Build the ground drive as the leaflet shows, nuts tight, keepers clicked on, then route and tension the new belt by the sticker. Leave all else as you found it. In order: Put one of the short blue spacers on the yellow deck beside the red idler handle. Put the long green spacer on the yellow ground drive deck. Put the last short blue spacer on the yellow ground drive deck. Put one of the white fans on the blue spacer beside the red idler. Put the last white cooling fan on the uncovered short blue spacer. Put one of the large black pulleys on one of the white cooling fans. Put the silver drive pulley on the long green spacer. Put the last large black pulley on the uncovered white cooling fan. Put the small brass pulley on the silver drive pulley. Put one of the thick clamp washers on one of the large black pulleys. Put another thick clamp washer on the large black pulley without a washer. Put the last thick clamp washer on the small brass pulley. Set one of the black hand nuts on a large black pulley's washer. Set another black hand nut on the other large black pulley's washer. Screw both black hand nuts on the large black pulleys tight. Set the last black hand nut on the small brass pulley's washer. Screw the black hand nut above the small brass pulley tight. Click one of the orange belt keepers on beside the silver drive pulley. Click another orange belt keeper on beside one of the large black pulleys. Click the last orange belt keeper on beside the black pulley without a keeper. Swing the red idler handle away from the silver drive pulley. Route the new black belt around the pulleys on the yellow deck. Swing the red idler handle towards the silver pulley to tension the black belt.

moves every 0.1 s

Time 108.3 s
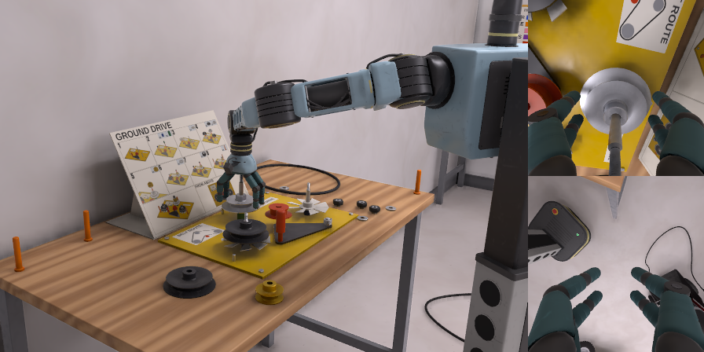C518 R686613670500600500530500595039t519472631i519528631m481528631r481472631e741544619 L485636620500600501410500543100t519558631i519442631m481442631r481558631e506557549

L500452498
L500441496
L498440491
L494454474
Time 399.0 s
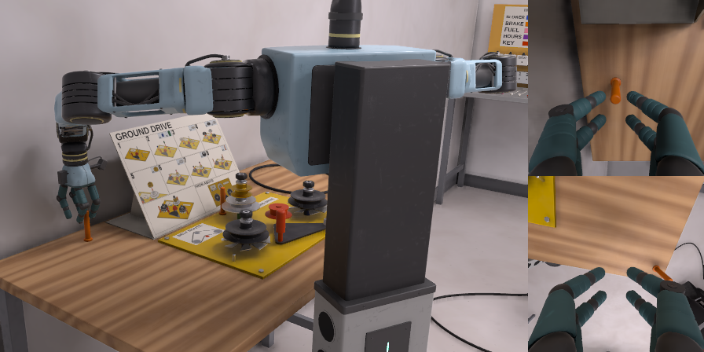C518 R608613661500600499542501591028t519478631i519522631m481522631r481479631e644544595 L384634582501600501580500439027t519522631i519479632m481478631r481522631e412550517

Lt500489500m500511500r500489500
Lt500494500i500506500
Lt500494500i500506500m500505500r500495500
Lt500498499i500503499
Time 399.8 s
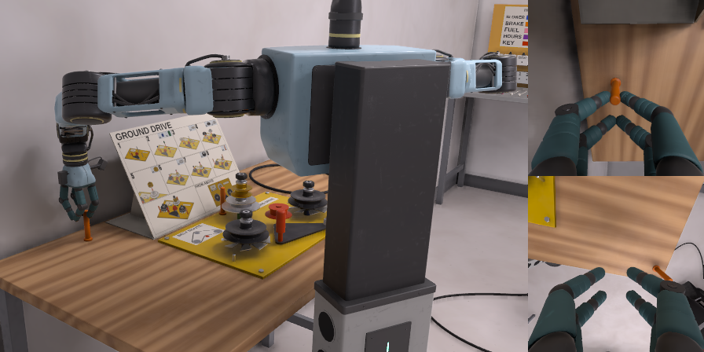C518 R608613661500600499542501591028t519478631i519522631m481522631r481479631e644544595 L384635582501600501579500439009t519511631i519486631m481494629r481507629e412550517

Li500514494r500494497
hold
hold
L500496499
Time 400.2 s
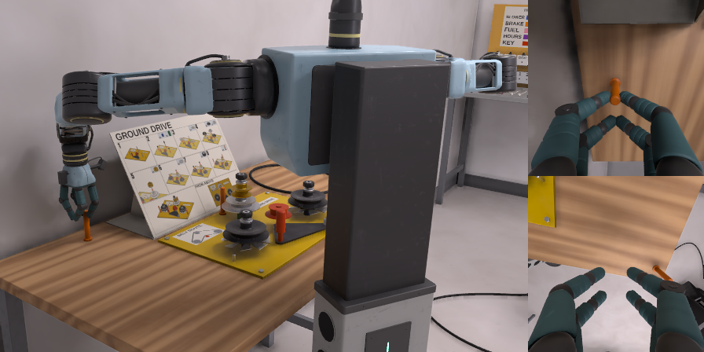C518 R608613661500600499542501591028t519478631i519522631m481522631r481479631e644544595 L384635582501600501579500439009t519511631i519486631m481494629r481506628e412550517

L500492499
L500489499
L500489499
L500492499
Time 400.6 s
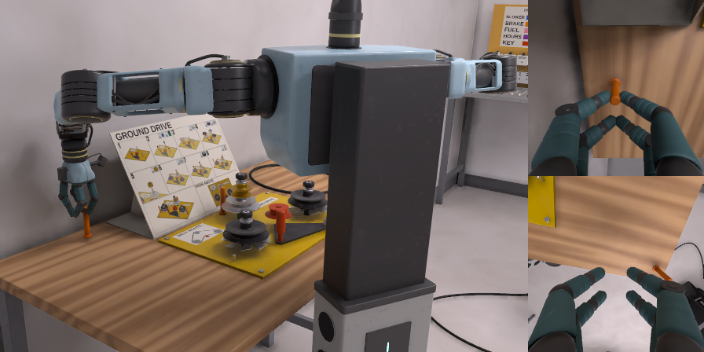C518 R608613661500600499542501591028t519478631i519522631m481522631r481479631e644544595 L384632582501600501579500439009t519511631i519486631m481494629r481506628e412549516

L500495499
hold
hold
hold
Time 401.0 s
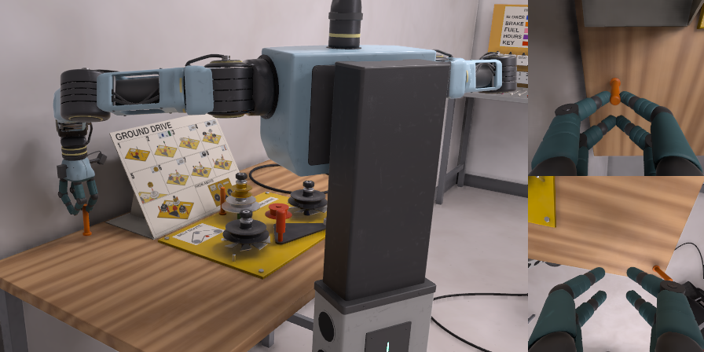C518 R608613661500600499542501591028t519478631i519522631m481522631r481479631e644544595 L384631582501600501579500439009t519511631i519486631m481494629r481506628e412548516

B497497504
B488490516
B477480531
B467471545
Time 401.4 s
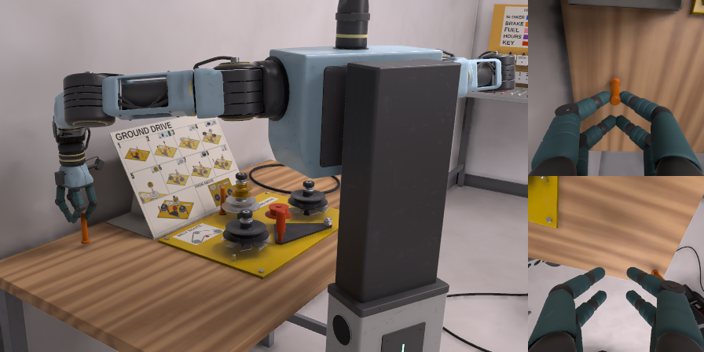C518 R606613662501600499537501593028t519478631i519522631m481522631r481479631e646544596 L385632573501600500582499443009t519511631i519486631m481494629r481506628e418548507

B461465553
B460463555
B464466550
L499502503 B471473540
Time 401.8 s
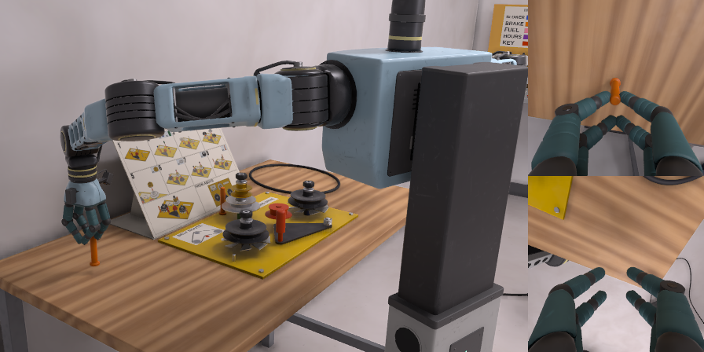C518 R605613661500600500521500598028t519478631i519522631m481522631r481479631e653544604 L403630535500600501591500458009t519511631i519486631m481494629r481506628e442548479

B481483526
B493493511
hold
hold
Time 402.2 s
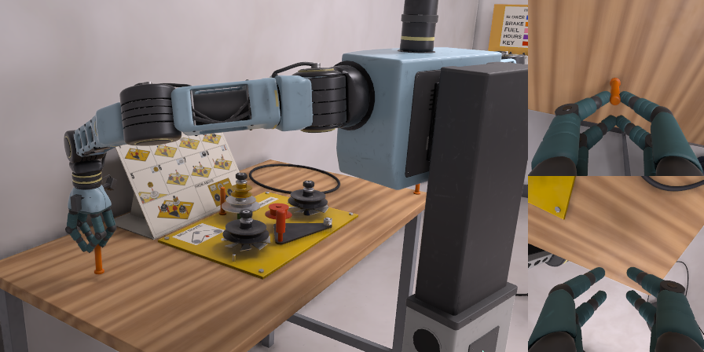C518 R603613662500600499517501598028t519478631i519522631m481522631r481479631e654544607 L406631529500600501592500461009t519511631i519486631m481494629r481506628e450549472

hold
hold
hold
hold
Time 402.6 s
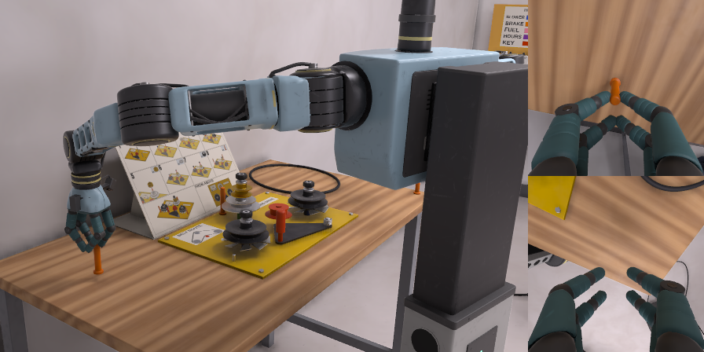C518 R603613661500600500518500598028t519478631i519522631m481522631r481479631e654544606 L406631529500600501592500461009t519511631i519486631m481494629r481506628e449548472

hold
hold
hold
hold
